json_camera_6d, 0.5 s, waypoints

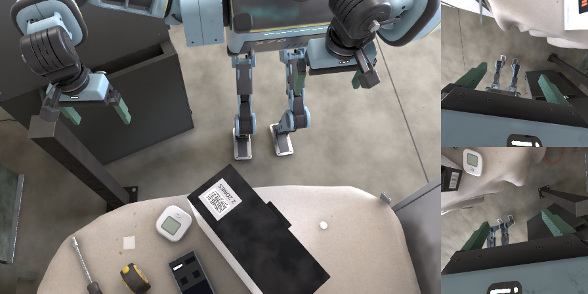R -267 -65 802, 14 50 86, -99 0 16, 110. L 218 -127 735, 4 41 91, -99 11 -1, 110. Camera 919, -4 -41 -91
{"right": {"position": [-0.267, -0.065, 0.802], "rotation": [-0.078, 0.868, -0.490, -0.987, 0.001, 0.160], "gripper": 0.110}, "left": {"position": [0.218, -0.127, 0.735], "rotation": [0.102, 0.905, -0.414, -0.994, 0.109, -0.007], "gripper": 0.110}}

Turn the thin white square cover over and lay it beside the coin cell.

{"right": {"position": [-0.330, -0.053, 0.836], "rotation": [-0.257, 0.818, -0.514, -0.923, -0.050, 0.381], "gripper": 0.110}, "left": {"position": [0.218, -0.127, 0.735], "rotation": [0.103, 0.905, -0.414, -0.994, 0.109, -0.007], "gripper": 0.110}}
